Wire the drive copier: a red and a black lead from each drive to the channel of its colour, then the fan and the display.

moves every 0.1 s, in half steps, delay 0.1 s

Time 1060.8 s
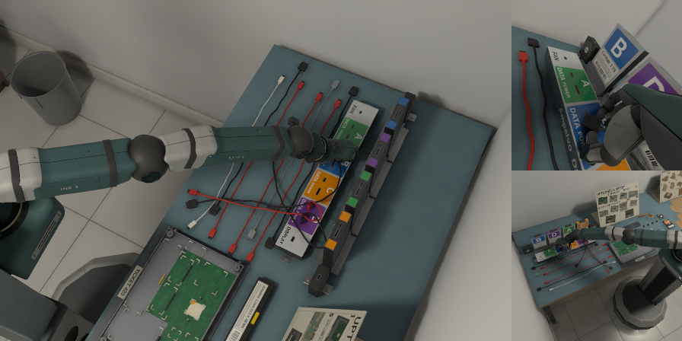C563 R528849429498600509598500518012t518527607i518565608m506543574e423766391

Ri500495500
Rt500501500i500497500
Rt500499499i501498499m500500499
Rt500501498i501498498m500500497
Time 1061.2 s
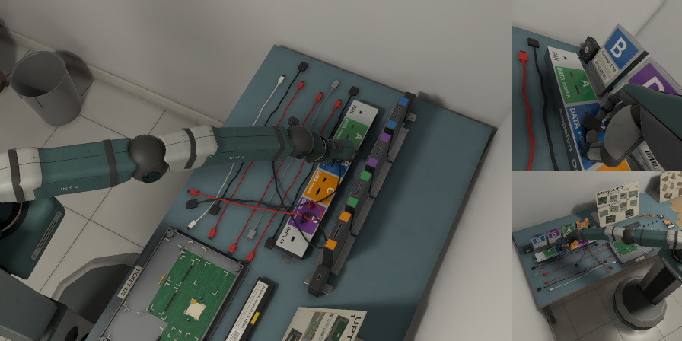C563 R528849429498600509598500518010t517528607i518563609m506543574e423766391

Rt500503498i501496498
Rt500504499m500500497
Rm500500497
Rm500500497
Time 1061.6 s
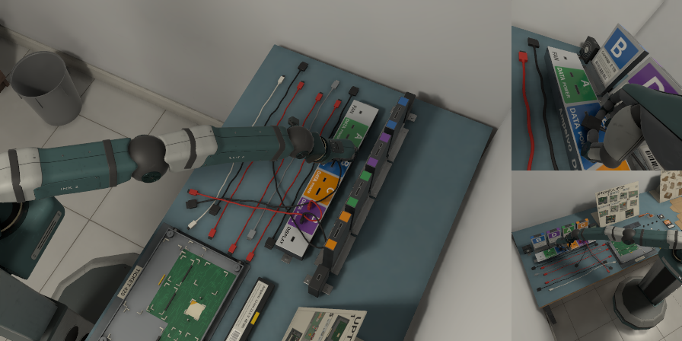C563 R528849429498600509598500518009t517529606i518563608m506543570e423766391

Rt500502499m500500497
hold
Rm500501498
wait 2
R500502500
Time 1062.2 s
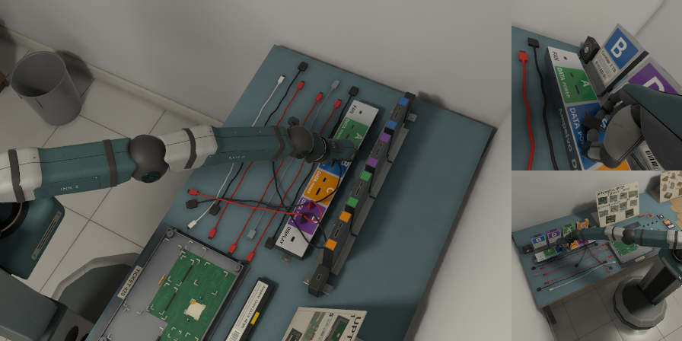C563 R528849429498600509598500518009t518529606i518563608m506544567e423766391

hold
hold
R500502500
hold
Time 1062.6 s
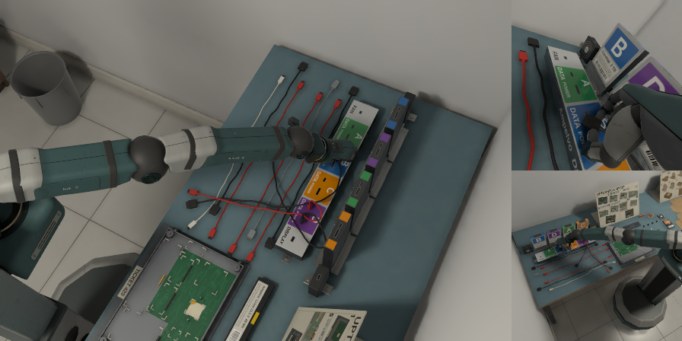C563 R528850429498600509598500518009t518529606i518563608m506544567e422767391

R500502500502502499500
R501502497510512501500
R501502497517524501500
R499504498522528501500
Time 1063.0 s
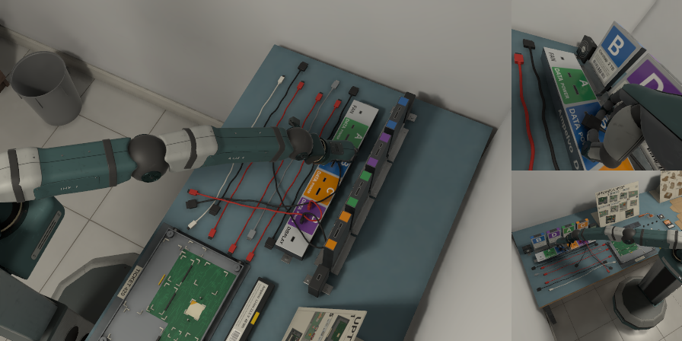C563 R529850429499599516600499509009t518529606i518563608m506544567e423763391

R498504497524530501500
R498504497523530500500
R498504497525528499500
R496504498526526496500
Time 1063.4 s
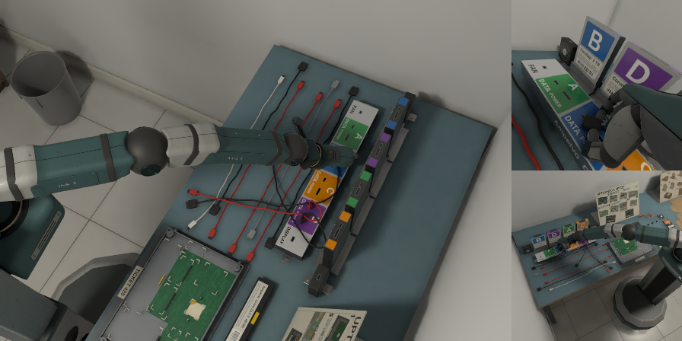C563 R529850429505594533599499488009t517530606i518563608m506544567e425756391

R496504498526526496500
R498506497527526495500
R498506497528524492500
R496506498530524491500
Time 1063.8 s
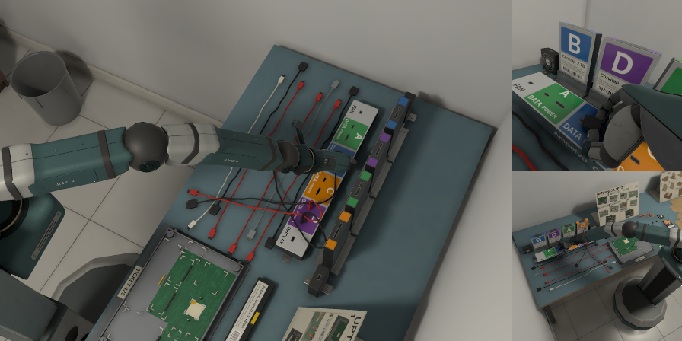C563 R528850430517586549595499469009t518530606i518563608m506544567e425752391

R496506498527520490500
R499506498517512494500
hold
hold
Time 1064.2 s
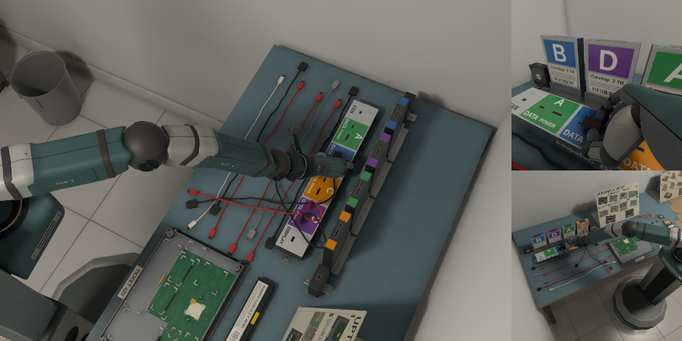C563 R528849430526577558592499460009t518530606i518563608m506544567e425751390

Rt501502500i501494498
Rt501505498i501491496
Rt501510496i502487494m500500499
Rm500500497
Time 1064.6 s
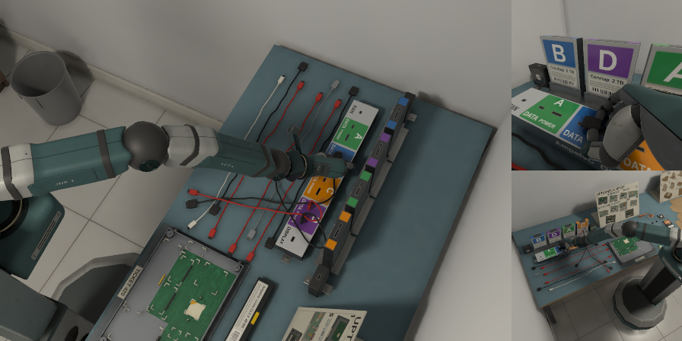C563 R529849430526577558592499460009t518530606i518563608m506544566e425751390

Ri502487494
Rt501511495
hold
hold
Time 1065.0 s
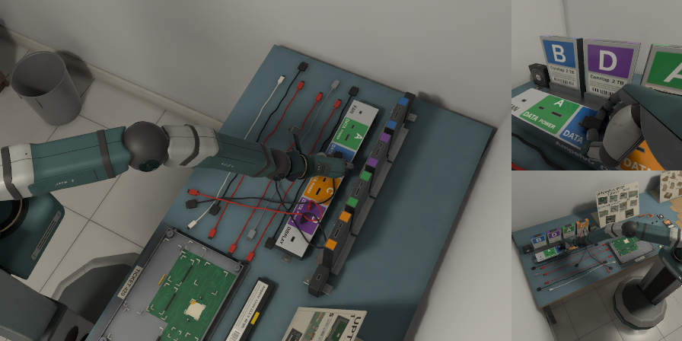C563 R529849430526577558592499460009t518530607i518563608m506544564e425751390

R498490497
R497474495
R500452496500500500500
R497438495
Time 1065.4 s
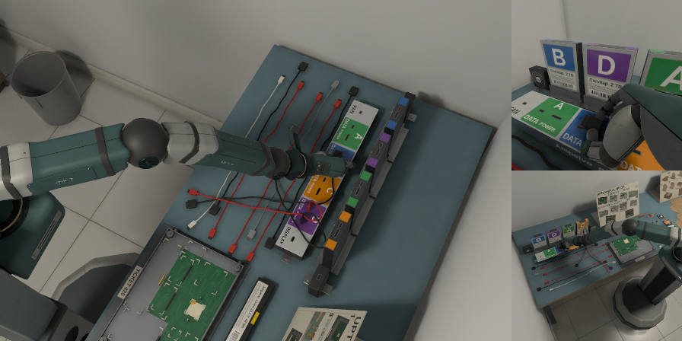C563 R528844429526578558592499460008t518530607i518562608m506544564e426745390

R493422493498500501500
R489410493498498504500
R489404490496498505500
R496408486494498506500
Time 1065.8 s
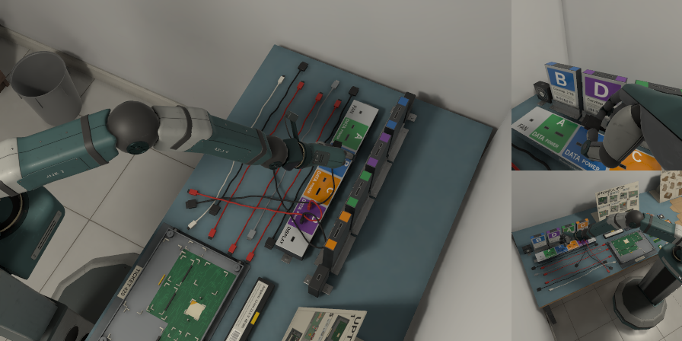C563 R526826427524579556592500460008t518530607i518562608m506544564e424726389

R524428471492500505500
R554450455490502504500
R570470442490502504500
R573480439490504504500
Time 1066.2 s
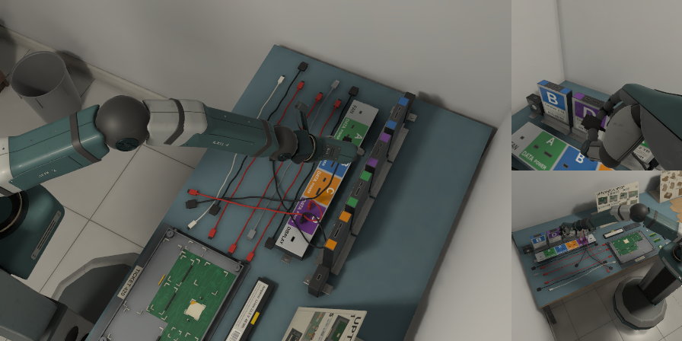C563 R535814418522583551591501459008t519530607i518562608m506544564e424724385

R560496441492504503500
R545512451494502501500
R523528469
R507534489
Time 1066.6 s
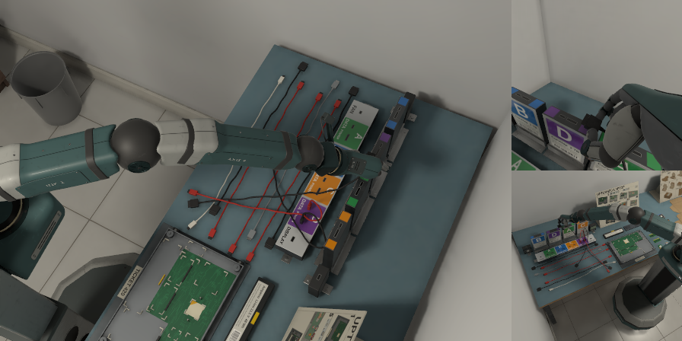C563 R545816408521586547591500458008t519530607i518562608m506544564e427735380

R501522497
hold
hold
R500500500
hold
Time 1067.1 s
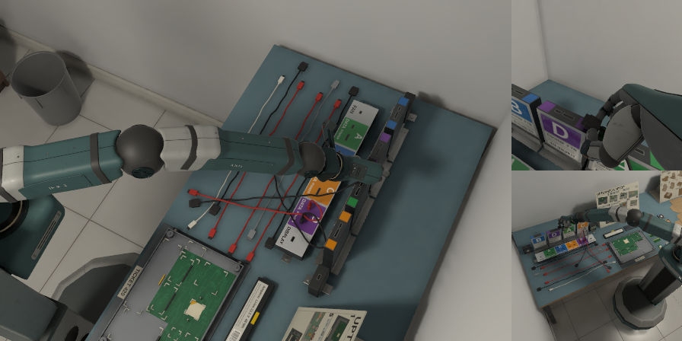C563 R545819408522586547591500458008t519530607i518562608m506544564e428738380

R500500500
hold
Rt499511495m500501499
hold
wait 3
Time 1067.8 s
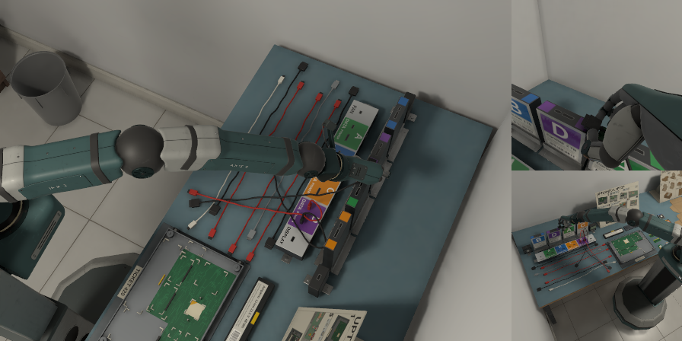C563 R545819408522586547591500458008t518530607i518562608m506545563e428738380

R500508500492492503500t500508496i502489494
R501514502487488506500t500506497i502491496
R500512500497496502500t499505497i501492496
R500506500510508494500t499504498i501493497
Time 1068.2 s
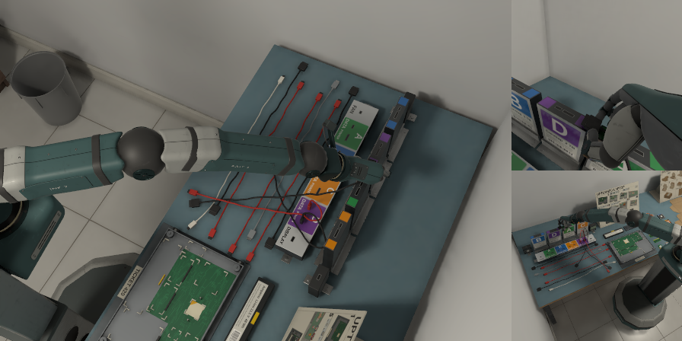C563 R545821408518589543593500462009t518530607i518562608m506545563e428741380

R497504499518514491500t499503498i501494497
R498504501521516492500
R500504500521518489500t499502499
R500506500523516488500m500499501
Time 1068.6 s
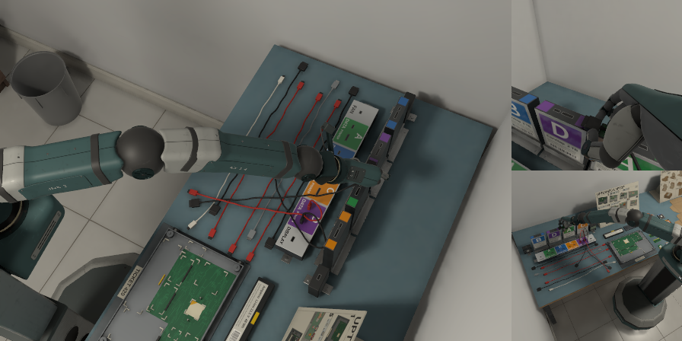C563 R546821408528581551588500452009t518530607i518563608m506545563e428738380

R500508500515510491500i501494498
R500508500m500499502
R498510501t499502499
hold
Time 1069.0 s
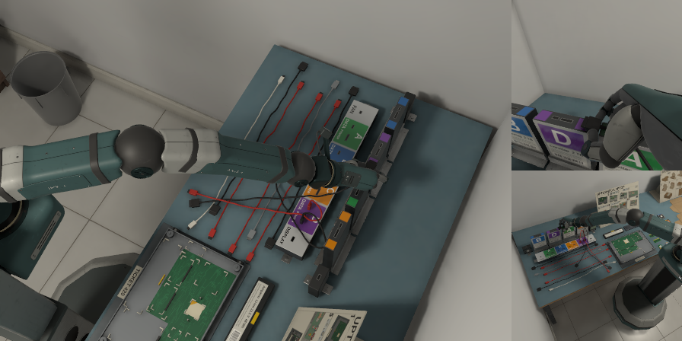C563 R546821408536575556585499447009t518530607i518563608m506544564e428738380

R500510500m500500501
hold
hold
R498508501m500500501
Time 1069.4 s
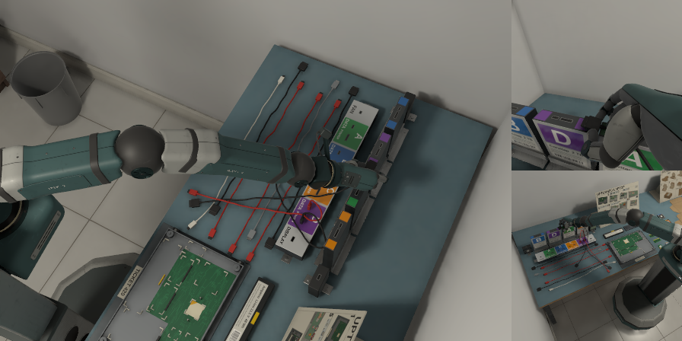C563 R546822408536575556585499447008t518530607i518563608m506544565e428738380

R498506501t500506498i502491496
R500504500t500510496i502488495m500500499
hold
R498502501m500501498
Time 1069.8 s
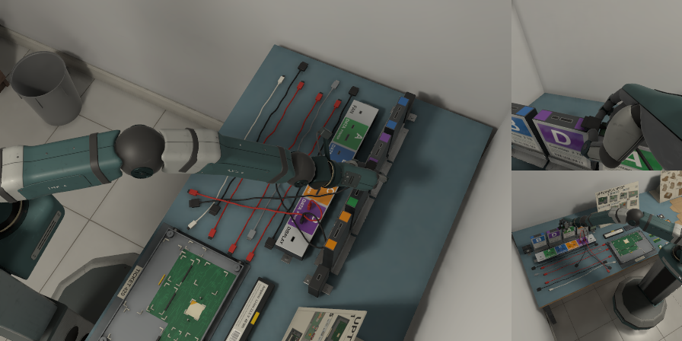C563 R546821408536575556585499447008t518530607i518562608m506544565e428738380

Rm500501498
hold
R500504500
hold
R500502500
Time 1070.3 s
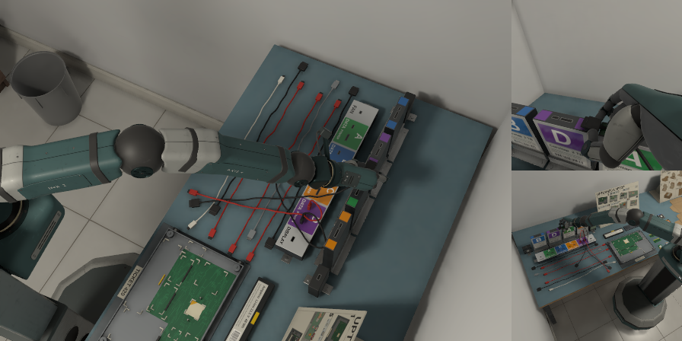C563 R546821408536575556585499447009t518530607i518562608m506545563e428737380

R498488501
R495470503
R483454503494496499500
R471448502489490497500
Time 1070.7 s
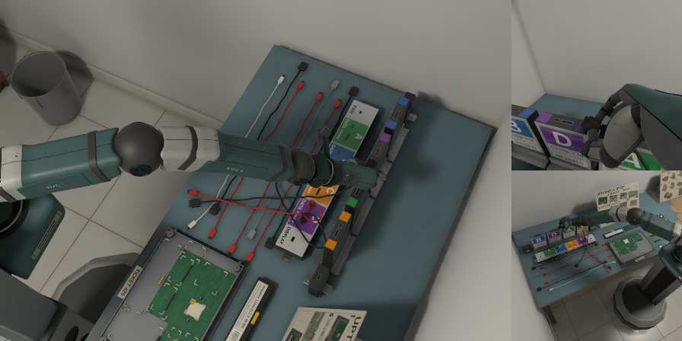C563 R545817408536575556585499447009t518530607i518562608m506545563e427731380

R457458496481486495500
R450470491475482497500
R445478487472480496500
R442482486471478495500
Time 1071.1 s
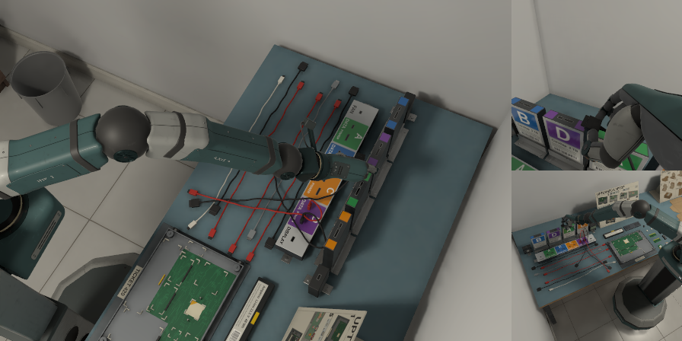C563 R535810407532582548590489458009t518530607i518562608m506545563e423715379

R439484486471478495500
R438484484471480495500
R443488484471480495500
R449494487472480496500
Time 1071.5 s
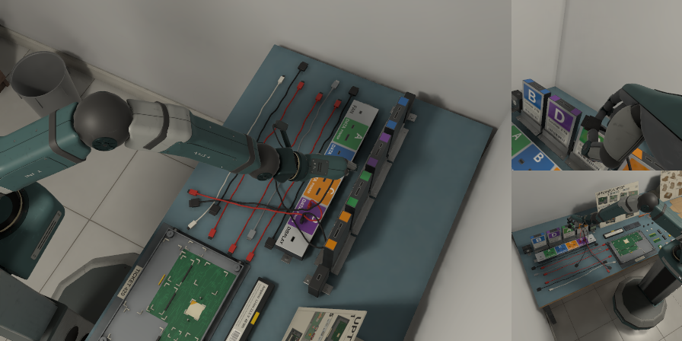C563 R522806402530589534594477476009t518530607i518562608m506545563e418703378

R459500490472480496500
R467502492471480495500
R478508495471480495500
R490514495471480495500
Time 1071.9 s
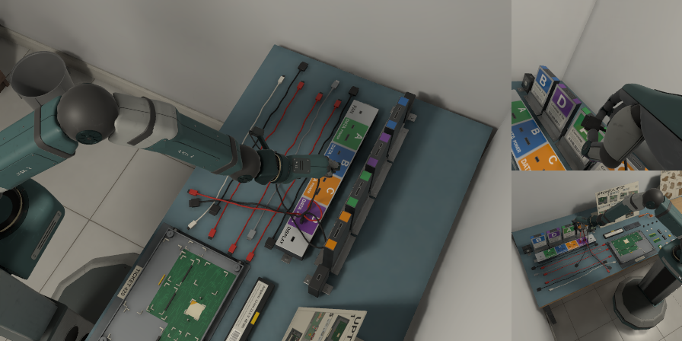C563 R514806399530594519595471496009t518530607i518562608m506545563e415699378

R501522497472480496500
R510526501472480496500
R518528503472480494500
R521530503472480494500
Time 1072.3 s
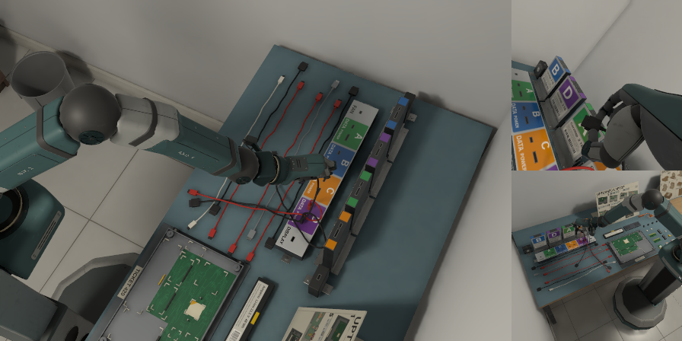C563 R515811398531595504593469517009t518530607i518562608m506545563e417703379

R523530502472480494500
R523532502472480494500
R521532503471478495500
R518530503472480494500
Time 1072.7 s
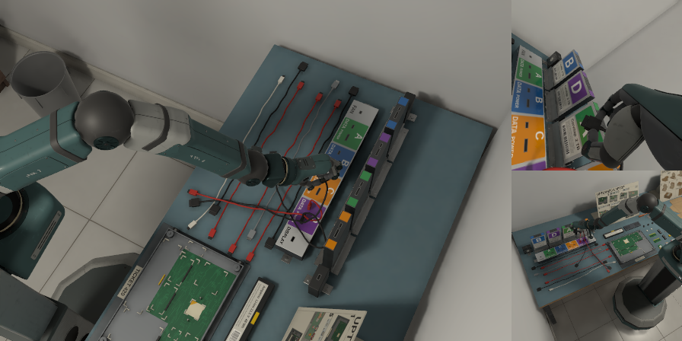C563 R520818398536593489588470537009t518530607i518562608m506545563e421711380

R513518502483488496500
hold
hold
hold
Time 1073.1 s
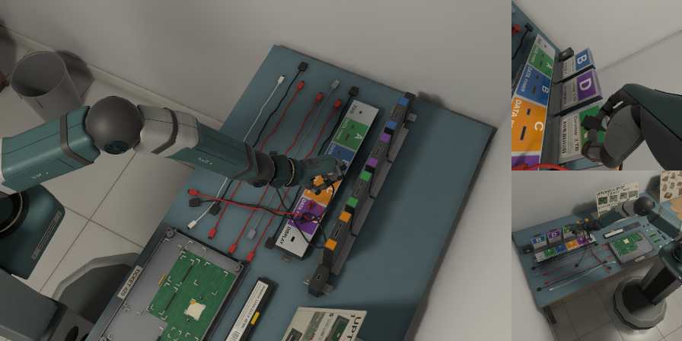C563 R522821398539590483584473547009t518530607i518562608m506545563e422714380

hold
hold
B504500500
B515500500
R499500503499500498500 B530500500
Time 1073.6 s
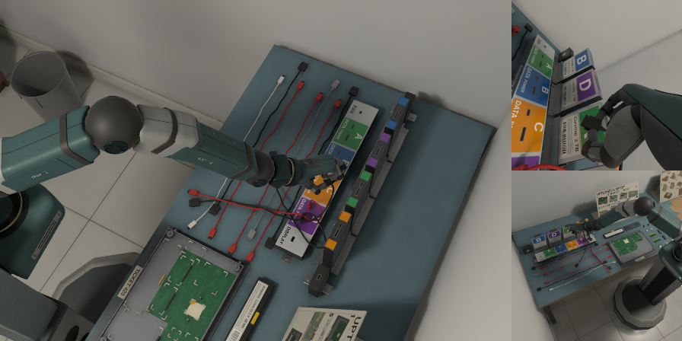C563 R523821400539590483584472547009t518530607i518562608m506545563e423713383

B540500500
B540500501
B529500501
R499498494
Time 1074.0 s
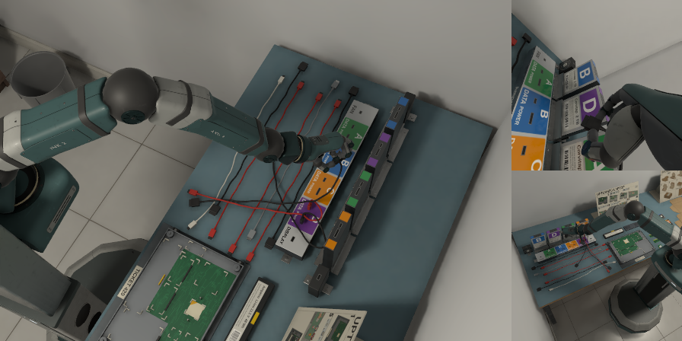C563 R529821416540590483584472547009t518530607i518562608m506545563e429713397

hold
hold
hold
hold
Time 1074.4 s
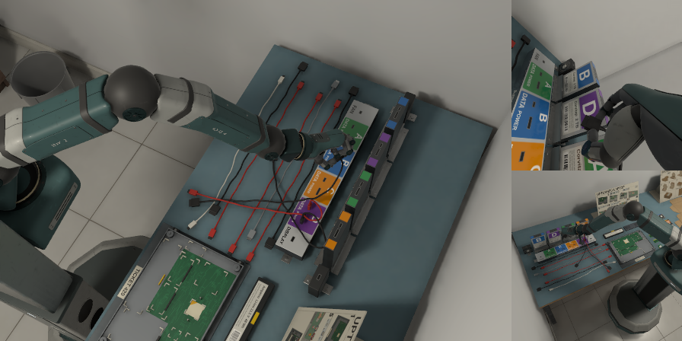C563 R529821415540590483584472547009t518530607i518562608m506545563e429713397

hold
hold
hold
hold
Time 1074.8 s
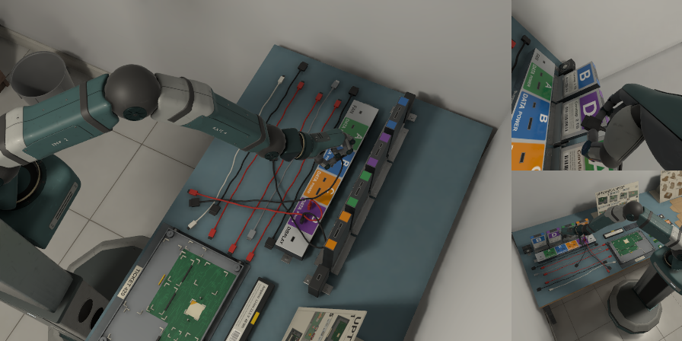C563 R529821415540590483584472547009t518530607i518562608m506545563e429713397

hold
Rt501510495
R496506498494496499500
R489520493481488495500
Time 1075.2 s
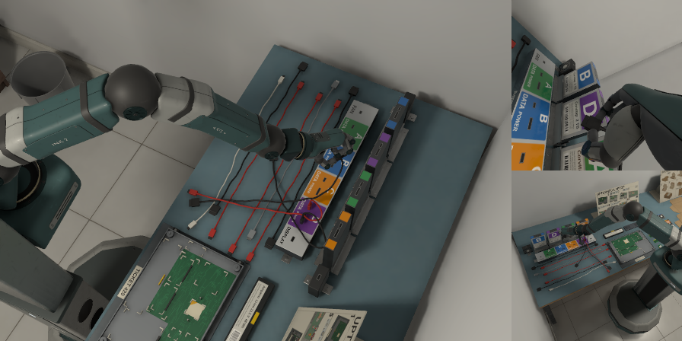C563 R529821415540590482583473548009t518530607i518562608m506545563e429714397

R483528487472482493500
R481528488470480493500
R481528488468480494500
R480528487468480494500
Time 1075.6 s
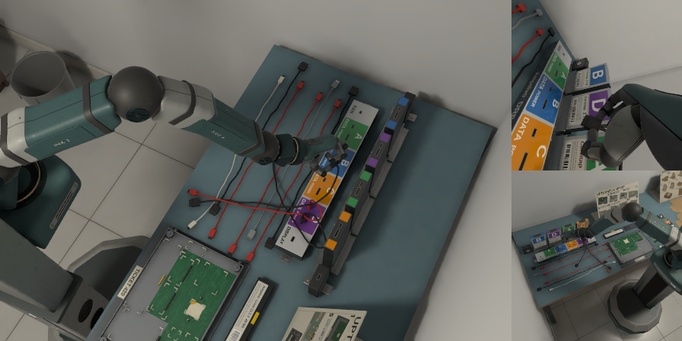C563 R525827412548582470574481565009t518530607i518562608m506545563e430716397

R480528487470480493500
R481526488471480495500
R481524488471480495500
R481524488468480494500
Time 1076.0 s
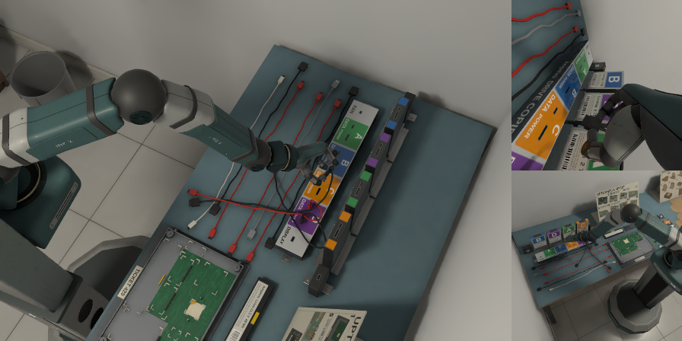C563 R521832409557572460563494578009t518530607i518562608m506545563e430718398

R480528487468480494500
R481532488470480493500
R485536491478486495500
R490544495489492497500
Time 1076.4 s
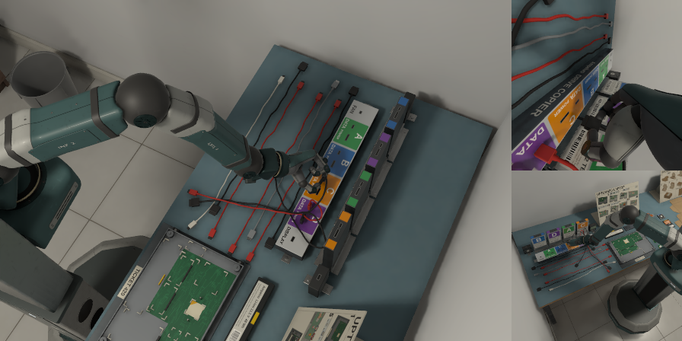C563 R518839406566560454551509585009t518530607i518562608m506545563e432723398

R496536498
R500518500
R500504500500500500500
hold
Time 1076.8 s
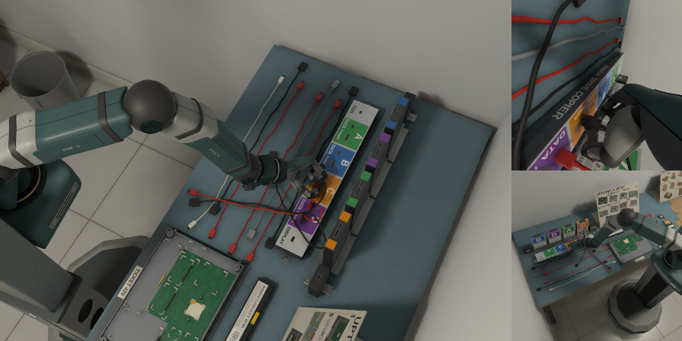C563 R517844406566559454551510586009t518530607i518562608m506545563e433727398

hold
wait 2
R502498499494496494500t501512494i502487493
R503498498491494489500t502517491i504483490
R503500498493496493500i504482490
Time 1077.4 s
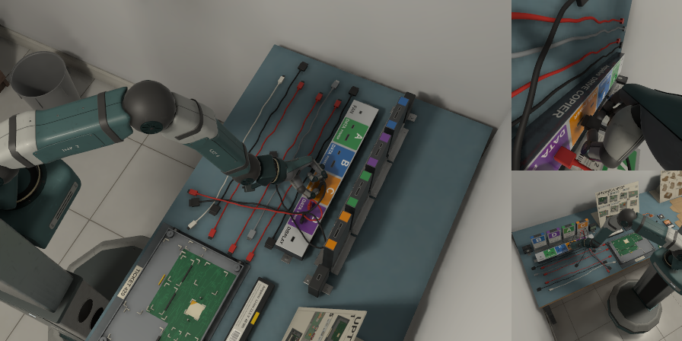C563 R518843406570555454549511587008t518530607i518562608m506545563e433728398

R501502497496498498500t502518491i504482490
R499504498
R500506500
hold
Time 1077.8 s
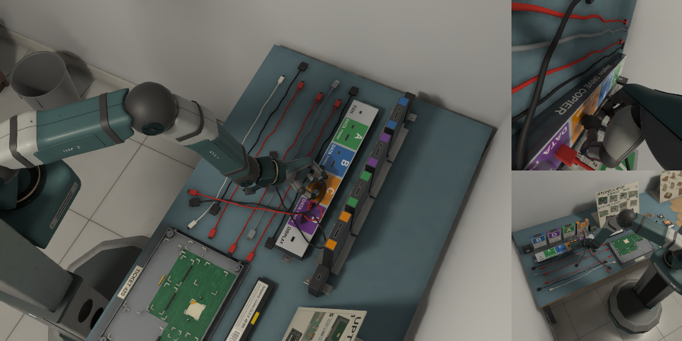C563 R518844406571553453548512587008t519530607i518561608m506545563e433729398

R499504503
R499504503
R500506504502500499500
R501508502505502497500
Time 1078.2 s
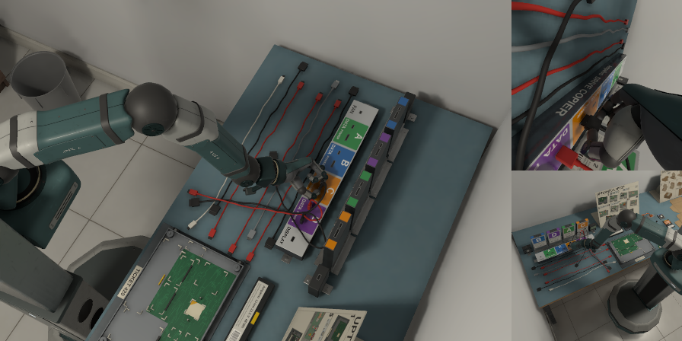C563 R518844406571553454548511587008t518530607i518561608m506545563e433729398

R499512498509504495500
R499512498507504496500
hold
hold
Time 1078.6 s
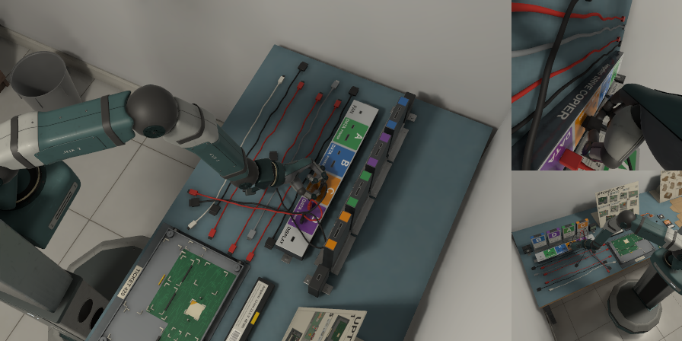C563 R518845406571553454550506586008t516530607i518561608m506545563e434731398

R500506500506502499500t504519489
R499506498511506495500
R499508498512506493500
R497508499510506494500i504482490
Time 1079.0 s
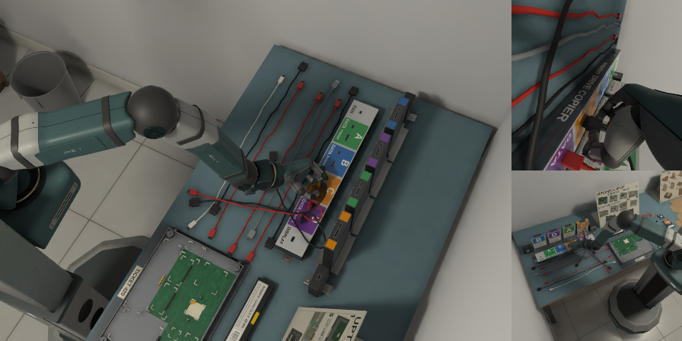C563 R518845405571554455553500585008t516530607i518561608m506545563e434732398

R497508499507504496500
Rt505519489
hold
hold
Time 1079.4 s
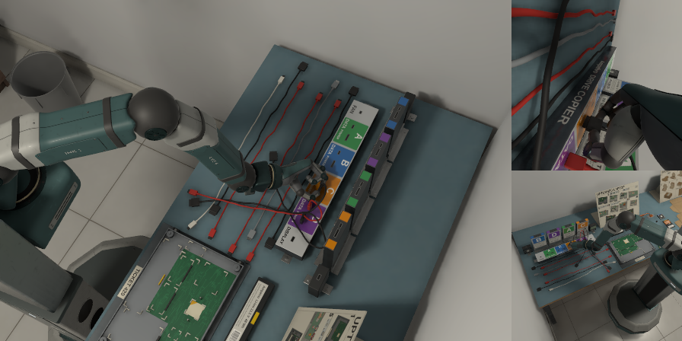C563 R518845405572554456554496584008t515530607i518561608m506545563e434732398

R500510500502502499500t506523486i505479487
R498514501503502498500t506524485i505478486
R497516499505502497500
R497518499505502497500t507524485
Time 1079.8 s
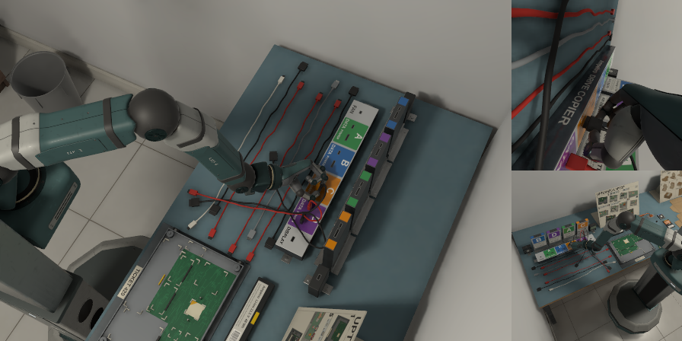C563 R518845405572554457555493583008t515530607i518561608m506545563e434734397

R497518499
Rt506523486i505477486
hold
hold
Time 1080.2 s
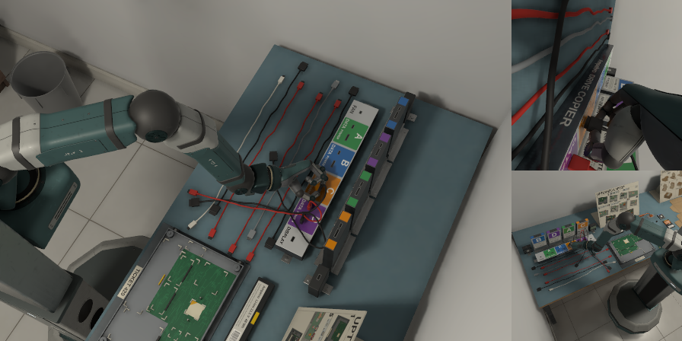C563 R518845405573554457555491583007t514531607i518561608m506545563e434734397

R496518500501500502500t507526483i506475483
R494520501503500501500i506474482
R492522503t507527483
R491524501502500499500
